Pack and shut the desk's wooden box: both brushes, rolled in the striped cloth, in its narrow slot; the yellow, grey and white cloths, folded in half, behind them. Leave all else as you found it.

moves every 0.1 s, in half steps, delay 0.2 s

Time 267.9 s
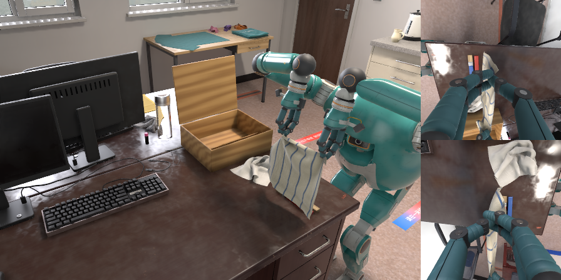C530 R567635498481598488581522555000t500501642i512495642m488502645e557598573 L592635460482598487419478446000t500504645i512496646m488495647e661593424

R512522506503500493500 L514522507505500493500
R512520508503500495500 L514518509505500493500
R517518511505500495500 L517518511505500495500
R519518512505500493500 L519516512503500495500
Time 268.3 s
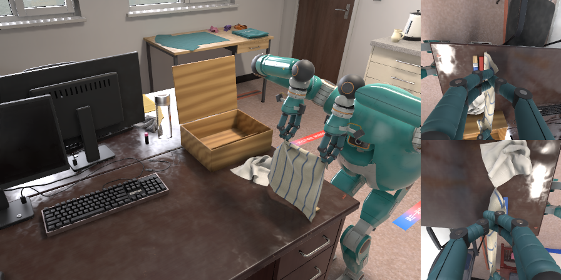C530 R569640499486599491582517555000t500501642i512495642m488502645e556600573 L595640462486599490418483446000t500504645i512496646m488495647e662595423

R520516514503500493500 L520516514503500495500
R520516514503500495500 L518516514505500493500
R520516514505500495500 L520516514505500493500
R519518512505500495500 L520518514503502495500
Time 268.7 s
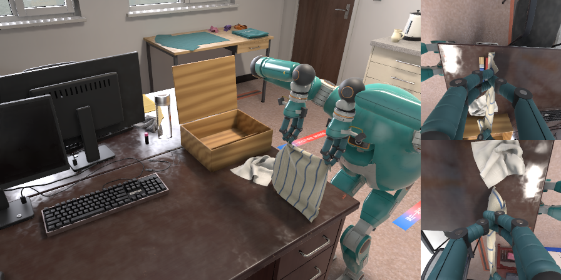C530 R573644502490599494582512555000t500501642i512495642m488502645e555602574 L599644465490599493417488445000t500504646i512496646m488495647e662597422

R517518512503500495500 L519518512503500495500
R517518512503500493500 L519518510505500495500
R517518512503500493500e499500506 L517518511503500495500
R519518510503500495500 L517518512503500495500
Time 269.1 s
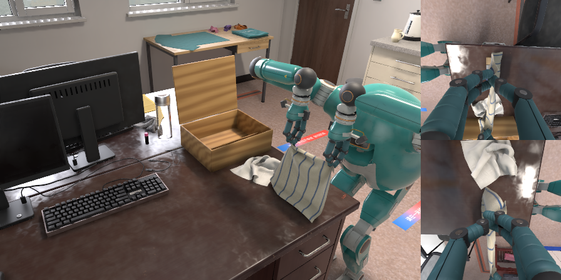C530 R578648505494600497583507556000t500501642i512495642m488502645e555603574 L603648468494600496417493445000t500504646i512496646m488495647e662598421

R517516511503500495500 L517518512503500495500
R515516511503500495500 L516518509503500495500e504500499
R512514508503500495500 L514516507503500495500
R510510506 L510510506
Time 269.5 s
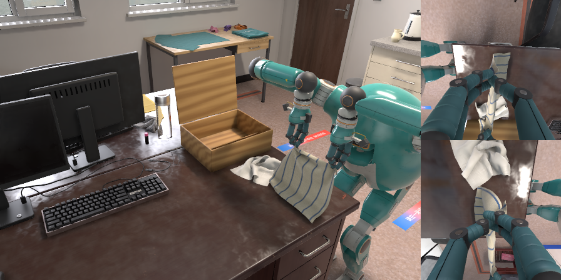C530 R582652507498600499583502556000t500501642i512495642m488502645e554604575 L607652470498600498416497445000t500504646i512496646m488495647e663599420

R507508505 L505506505502500498500
L503504503
hold
hold
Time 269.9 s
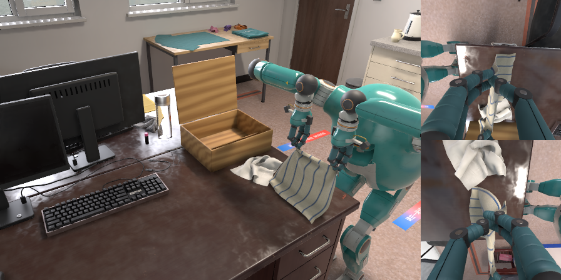C530 R584654509500600500583500556000t500501642i512495642m488502645e554605575 L610654472500600500416500445000t500504646i512496646m488495647e663599420

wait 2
R505504503 L505502503
R510508506 L510506506
R514512509 L514512509
R517516512 L519518512
